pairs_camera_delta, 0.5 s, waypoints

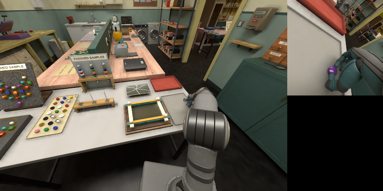R 324 63 700, 0 74 68, 23 -66 72, 10, tips 14 22 90, 15 53 91, 5 36 62. Base. Head 8 42. Camera 528, 0 -74 -68

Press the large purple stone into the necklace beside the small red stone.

position x=-10 y=-14 z=-27 rotation rx=+0.4 ry=-0.8 rz=-0.6 grip=-10 thumb thumb_x=+1 thumb_y=+6 thumb_z=-2 index index_x=+0 index_y=-5 index_z=-2 middle middle_x=+0 middle_y=+0 middle_z=-5 | base forward=+0 left=+0 turn_left=+0.0
